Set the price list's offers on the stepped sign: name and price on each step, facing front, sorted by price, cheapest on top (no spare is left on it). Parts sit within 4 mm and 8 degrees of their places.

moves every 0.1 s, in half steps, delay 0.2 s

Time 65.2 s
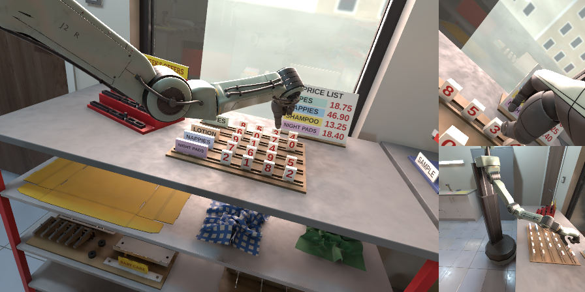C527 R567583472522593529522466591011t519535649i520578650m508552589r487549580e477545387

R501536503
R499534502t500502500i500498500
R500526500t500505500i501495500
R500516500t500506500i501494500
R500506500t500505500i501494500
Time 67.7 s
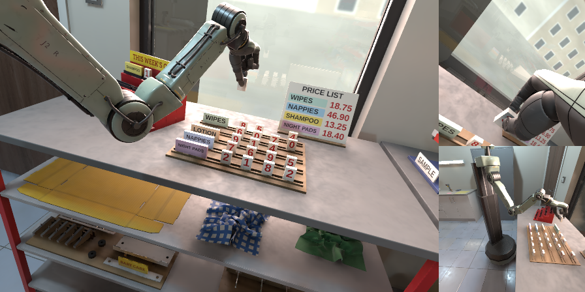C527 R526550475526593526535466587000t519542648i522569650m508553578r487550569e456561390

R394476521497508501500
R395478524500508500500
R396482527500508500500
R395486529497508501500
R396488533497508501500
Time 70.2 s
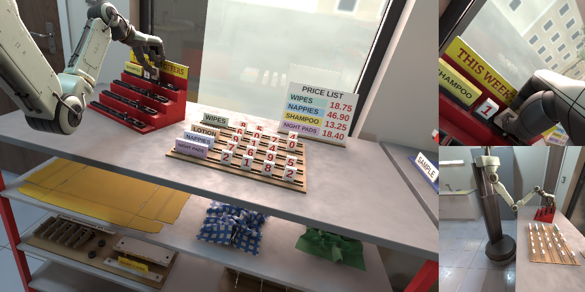C527 R447562509532592522553463576000t519542648i522569650m508553578r487550569e410570403

R502512501
hold
hold
R500500500
Rt501505499i501496499r500501500
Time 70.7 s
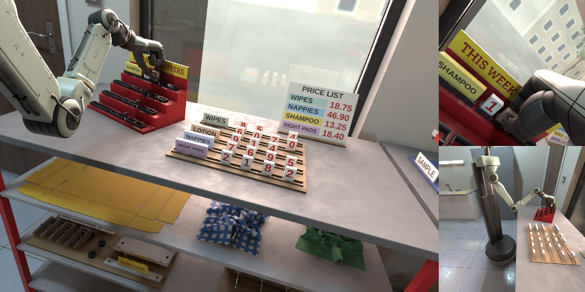C527 R448565510532592523553463576000t519542648i522569650m508553578r487550569e410571401

Rt500502500i500499500r500501500
Rt500499500i500501500r500499500
Rr500499500
Rt500499500
Rt500499500i500501500
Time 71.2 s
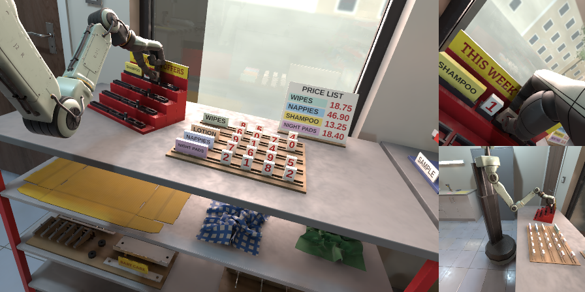C527 R448565510532592522553463576002t519541649i522571650m508553578r487550569e410571401

Rt500497500i499503500
Rt500497500i499503500
Ri499503500m500500502r500500503
Ri500502500r500499506
R500496500m500497505r500499507
R499482497m500498506r500499506
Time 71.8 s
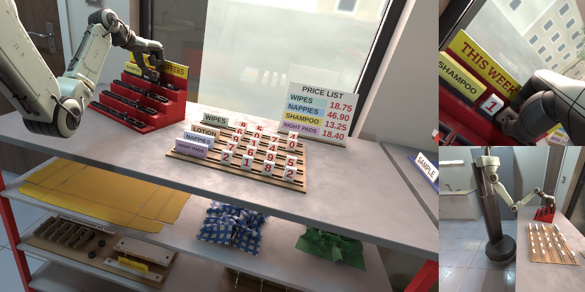C527 R448565510532592522553463576007t519538649i521574650m508553579r487550570e410571401

R501466492m500500504r500500504
R508450480m500500503
R520440467499498502500t500498500i499502500m499500503
R538442449499494502500t500497500i499503500r500500501
R553454433499492502500m500501502
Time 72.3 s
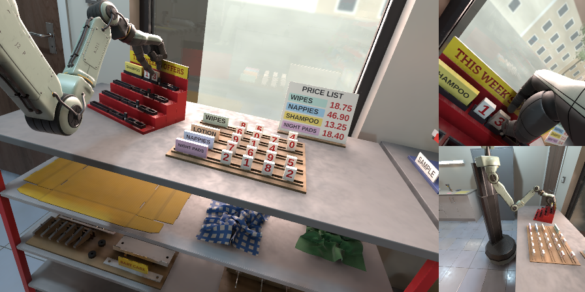C527 R448558508532592523553463576007t519537649i521575650m509552586r487549579e410570403

R561474424501492503500i500501500m500501502
R568490418500492504500
R571506417498492504500
R570518418498490504500
R567526420500490504500
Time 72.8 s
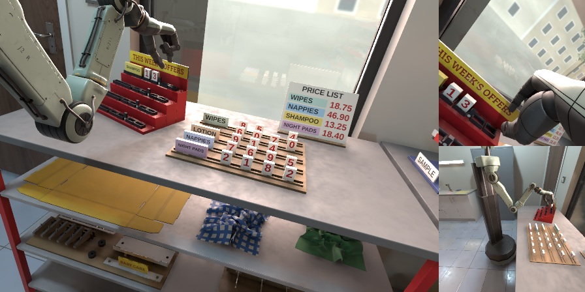C527 R462548489528593525548463579011t519535649i521578650m508552589r487549580e419572397

R567530420500490504500
R567536421500490504500
R567540421500490504500
R566542423500490504500
R564542422500490504500
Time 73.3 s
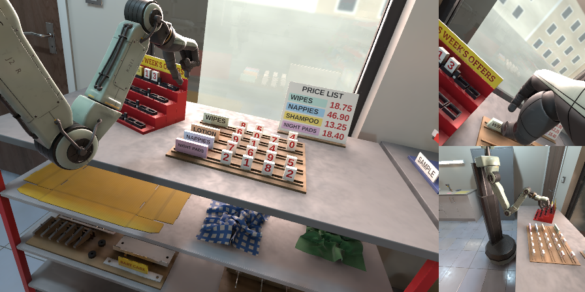C527 R481555467522593529541465584011t519535649i521578650m508552589r487549580e427578379

R564544422501490503500
R563544424499490502500
R563544424498490504500
R563546424500492504500
R561546424500492504500
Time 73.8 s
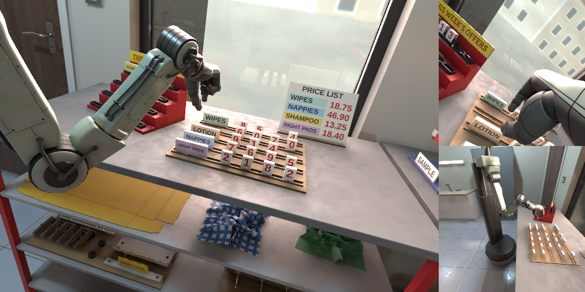C527 R498567445516594531533465587011t519535649i521578650m508552589r487549580e429581365

R559544425499492502500
R553540433499494502500
R546534445499496502500
R534526460
R522518472
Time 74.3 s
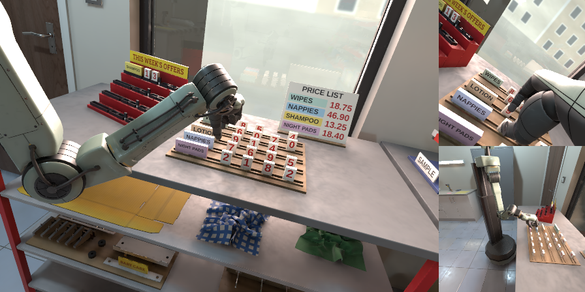C527 R514579425510594533527465590011t519535649i521578650m508552589r487549580e434580358

R511508485
R503502497498500499500
R500500500
hold
R500502500
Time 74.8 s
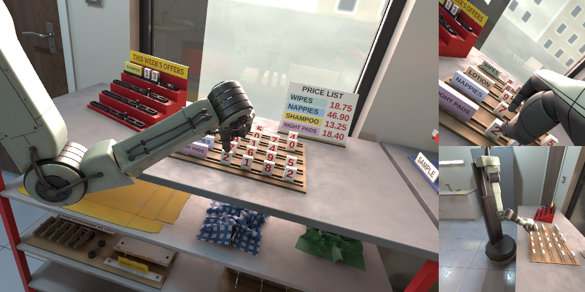C527 R519583418510594533527465590011t519535649i521578650m508552589r487549580e436580356

R499516502
R497532503
R497538501
R500534500t500502500i500498500
R500524500t500505500i500495500
